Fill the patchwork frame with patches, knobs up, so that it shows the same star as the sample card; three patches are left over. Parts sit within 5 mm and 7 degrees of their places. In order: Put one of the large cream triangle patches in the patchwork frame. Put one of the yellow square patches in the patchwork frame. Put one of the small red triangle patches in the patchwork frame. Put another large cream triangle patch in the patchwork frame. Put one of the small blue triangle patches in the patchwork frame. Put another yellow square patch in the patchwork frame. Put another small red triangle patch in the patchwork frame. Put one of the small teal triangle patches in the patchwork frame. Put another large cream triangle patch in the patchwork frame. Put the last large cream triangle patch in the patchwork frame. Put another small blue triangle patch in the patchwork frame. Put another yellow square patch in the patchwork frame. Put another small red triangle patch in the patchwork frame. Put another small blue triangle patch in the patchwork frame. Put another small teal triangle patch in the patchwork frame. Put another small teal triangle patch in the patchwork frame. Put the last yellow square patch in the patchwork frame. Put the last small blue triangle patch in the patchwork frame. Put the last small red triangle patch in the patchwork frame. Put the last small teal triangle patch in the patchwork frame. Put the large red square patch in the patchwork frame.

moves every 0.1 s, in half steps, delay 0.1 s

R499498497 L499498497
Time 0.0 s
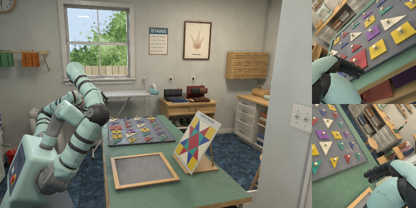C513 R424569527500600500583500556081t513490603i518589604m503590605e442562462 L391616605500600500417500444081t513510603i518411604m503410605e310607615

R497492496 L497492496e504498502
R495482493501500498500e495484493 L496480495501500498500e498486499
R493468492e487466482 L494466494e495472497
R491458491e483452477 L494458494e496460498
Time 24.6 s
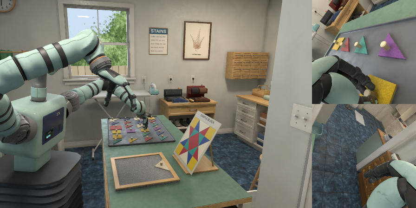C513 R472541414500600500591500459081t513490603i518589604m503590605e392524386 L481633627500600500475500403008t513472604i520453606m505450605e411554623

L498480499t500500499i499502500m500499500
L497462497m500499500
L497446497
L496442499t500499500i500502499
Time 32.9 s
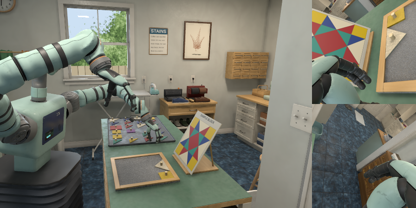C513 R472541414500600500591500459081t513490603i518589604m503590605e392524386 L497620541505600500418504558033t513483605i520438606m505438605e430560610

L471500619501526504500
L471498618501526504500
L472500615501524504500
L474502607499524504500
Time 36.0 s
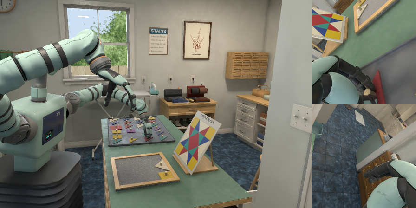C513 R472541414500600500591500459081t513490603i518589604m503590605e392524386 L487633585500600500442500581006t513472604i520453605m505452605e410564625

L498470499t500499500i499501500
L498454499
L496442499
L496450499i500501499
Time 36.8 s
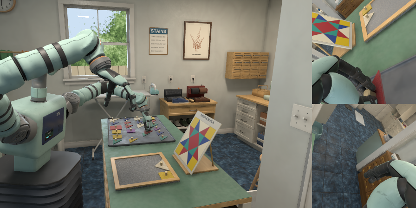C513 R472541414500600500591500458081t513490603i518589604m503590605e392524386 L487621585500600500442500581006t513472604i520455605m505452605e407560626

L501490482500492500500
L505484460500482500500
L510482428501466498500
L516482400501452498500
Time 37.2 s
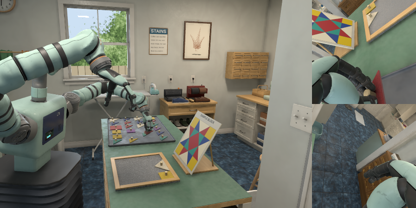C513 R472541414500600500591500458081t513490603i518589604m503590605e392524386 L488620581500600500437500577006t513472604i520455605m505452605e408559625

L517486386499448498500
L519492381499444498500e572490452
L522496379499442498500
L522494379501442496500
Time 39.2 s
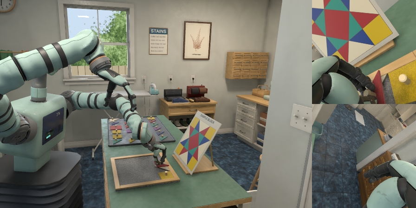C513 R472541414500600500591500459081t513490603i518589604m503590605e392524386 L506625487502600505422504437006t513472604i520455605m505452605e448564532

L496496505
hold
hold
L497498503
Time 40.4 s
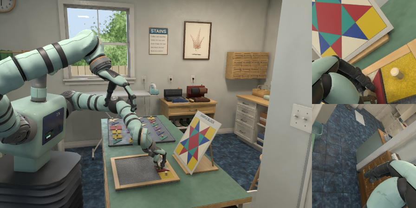C513 R472541414500600500591500458081t513490603i518589604m503590605e392524386 L506632487502600505422504437006t513472604i520455605m505452605e448568532

L502498501
L502498501
hold
hold
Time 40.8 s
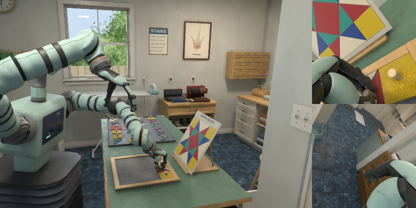C513 R472541414500600500591500459081t513490603i518589604m503590605e392524386 L507633487502600505422504437006t513472604i520455605m505452605e447570531

hold
Lt500499500
L497498503t500499500
Lt500501500i500499500m500499500
L497496503t500502500i500498500m500498500
L497494503t500503500i500497500m500497500
Lt500504500i500496500m500496500
L498494501t500509500i500488500m500490500
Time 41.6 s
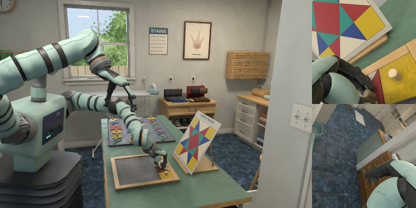C513 R472541414500600500591500459081t513490603i518589604m503590605e392524386 L507633487502600505422504437010t513474604i520453605m505450605e448569531

L498490501t500510500i500486500m500488500
L497474503t500507500
L496458505
L493458517
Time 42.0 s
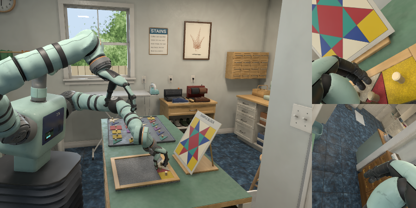C513 R472541414500600500591500459081t513490603i518589604m503590605e392524386 L507629487502600505422505437032t513483604i520440605m505439605e448568532

L490466537498502499500i500499500
L483466568498504499500
L477466595499506502500
L474476613499508502500
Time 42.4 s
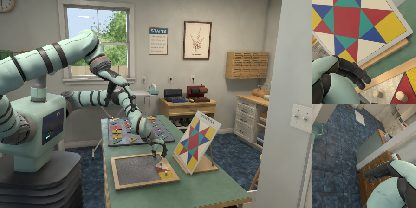C513 R472541413500600501591500459081t513490603i518589604m503590605e392524386 L504622497503600504421505439033t512484604i520438605m505438605e450560543

L472490621499508502500
L470498622501508502500
L470498620501508502500
L472498621499508502500
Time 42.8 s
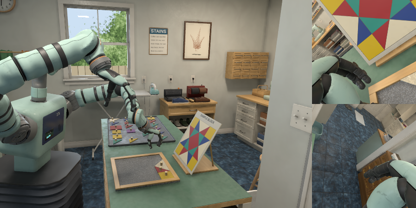C513 R472541414500600500591500459081t513490603i518589604m503590605e392524386 L498620523503600503417504445033t512484604i520438605m505438605e449553571

L472498621499506502500
L472498621501508502500
L470500622501508502500e435500598
L470498620499508502500e426498591
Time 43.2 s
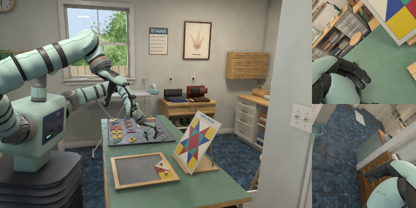C513 R472541414500600500591500459081t513490603i518589604m503590605e392524386 L493620550503600502413504450033t512484604i520438605m505438605e439552597

L473498619499508502500
L473498619499508502500
L471498618499508502500
L471496618499508502500
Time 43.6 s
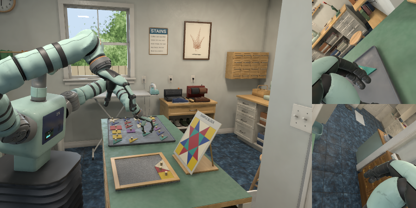C513 R472541414500600500591500459081t513490603i518589604m503590605e392524386 L487620577502600501410502456033t512484604i520438605m505438605e420552617

L473496619500508500500
L473498617500508500500
L471498617499508502500
L471496617499508502500
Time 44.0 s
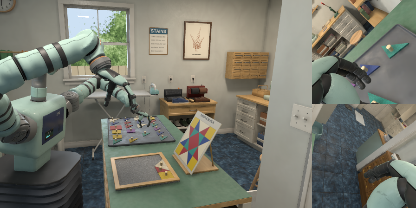C513 R472541414500600500591500459081t513490603i518589604m503590605e392524386 L481620603501600501408501462033t512484604i520438605m505438605e399552627

L471496617500508500500
L471498617500508500500
L471498617500508500500
L474498615502508501500
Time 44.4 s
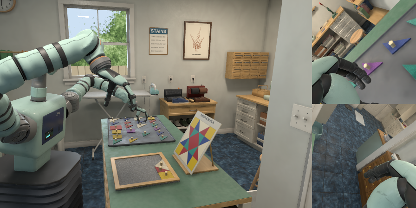C513 R472541414500600500591500459081t513490603i518589604m503590605e392524386 L475620629501600499405500468033t512484604i520438605m505438605e384550630

L474498607502508501500e487508503
L480500579502506501500
L486500550502504501500
L491498524
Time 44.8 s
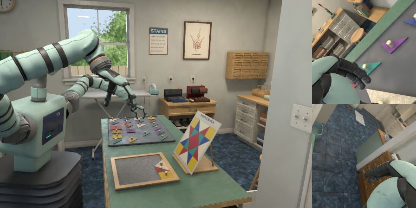C513 R472541414500600500591500458081t513490603i518589604m503590605e392524386 L470621650500600500404500472033t512484604i520438605m505438605e380551630

L496496505
hold
hold
hold
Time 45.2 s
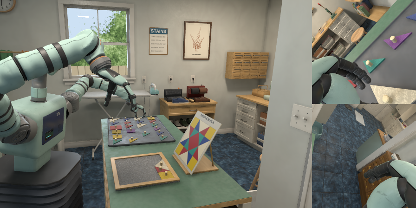C513 R472541414500600500591500459081t513490603i518589604m503590605e392524386 L470621652500600500404500473033t512484604i520438605m505438605e380551630

L499496498
L499496496
L500496494
hold
hold
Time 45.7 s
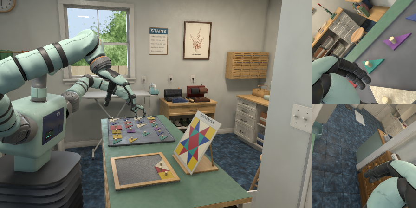C513 R472541414500600500591500459081t513490603i518589604m503590605e392524386 L470621652500600500404500473033t512484604i520438605m505438605e380551630

L497518497t500498500i500501500m500501500
L498540499t500495500i500504500m500505500
L498544499t500495500
L498538499500502500500t500495500i500504500m500505500
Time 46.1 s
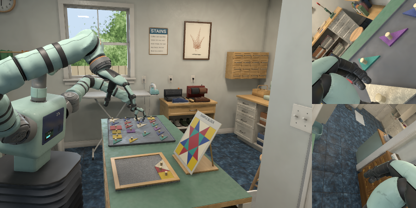C513 R472541414500600500591500459081t513490603i518589604m503590605e392524386 L470626651500600500404500473031t513482604i520439605m505439605e382552630

L498526499t500496500i500504500m500505500
L496514499t500496500i500504500m500505500
L497504497t500496500i500504500m500505500
L499498498t500496500i500504500m500505500
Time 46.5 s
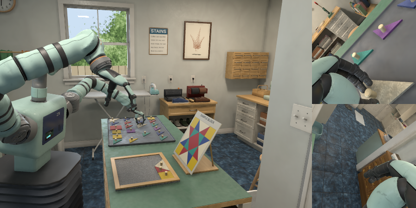C513 R473541414500600500591500459081t513490603i518589604m503590605e392524386 L470633652500600500404500474018t513476604i520445605m505446605e385553630

Lt500496500i500504500m500505500
Lt500496500i500504500m500505500
Lt500496500i500504500
L498494499m500501500
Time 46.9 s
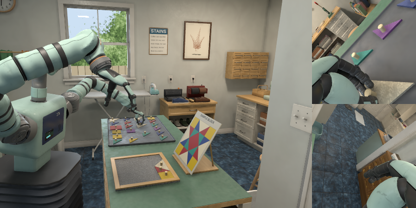C513 R472541414500600500591500459081t513490603i518589604m503590605e392524386 L470633652500600500404500474009t513472605i520449605m505452605e386553630

L498480499t500499500i500499500
L497462497t500499500i500501500m500501500
L497446497
L496440499
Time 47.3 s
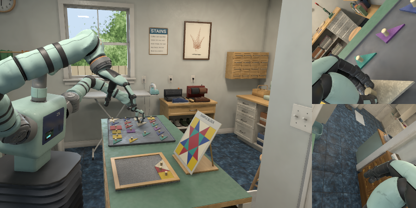C513 R473541414500600500591500459081t513490603i518589604m503590605e392524386 L470628652500600500404500474007t513471605i520450605m505452605e384552630

L499460498t500498500m500502500
Lt500498499
hold
Lt500498499m500501499
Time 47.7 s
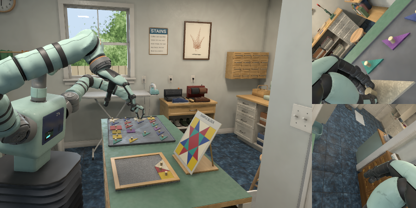C513 R472541414500600500591500458081t513490603i518589604m503590605e392524386 L470621652500600500404500474006t513471605i521451605m505453606e381551630

hold
hold
L503488482
L511482460501504498500
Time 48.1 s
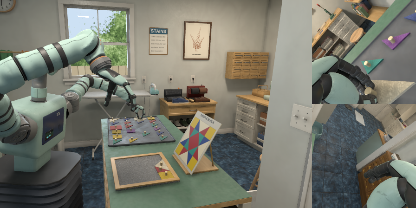C513 R472541414500600500591500459081t513490603i518589604m503590605e392524386 L470621651500600500404500473006t513470604i521451605m505454605e381551630

L524480430501508498500
L533480403500512500500
L536486388500514500500
L535492383501514498500
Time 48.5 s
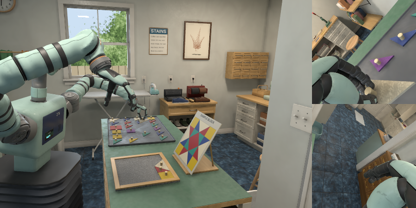C513 R472541414500600500591500458081t513490603i518589604m503590605e392524386 L477618634500600501402501480006t513470604i521451606m505454605e383551630

L534496381499514498500
L532498380499514498500
L530496380499514498500e558502487
L528496379499514498500i499502499e563498482
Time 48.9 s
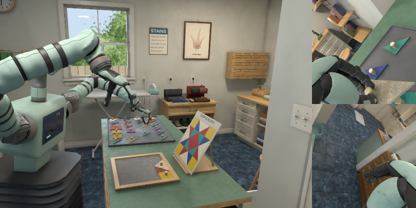C513 R472541414500600500591500458081t513490603i518589604m503590605e392524386 L484618608502600500400502491006t513470604i521451606m505454605e392552629

L524496378501514498500
L520498379501514498500
L518496378499514498500i500501500
L518496378499516498500
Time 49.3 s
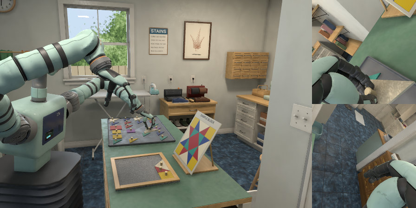C513 R473541414500600500591500458081t513490603i518589604m503590605e392524386 L490618581503600501400503501005t513470604i520451605m505454605e406552624

L514496377499516498500
L511496379499514498500
L510496378499514498500e573500442
L506498377501514498500
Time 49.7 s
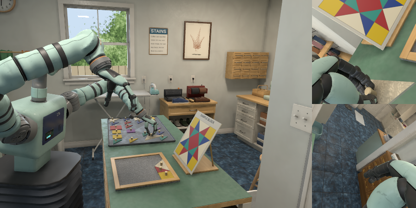C513 R473541414500600500591500458081t513490603i518589604m503590605e392524386 L494618553505600500401505513006t513470604i520451605m505454605e423553615

L503496378501514496500
L501498378499514498500
L499496377497514497500
L497496379499514498500e549502416
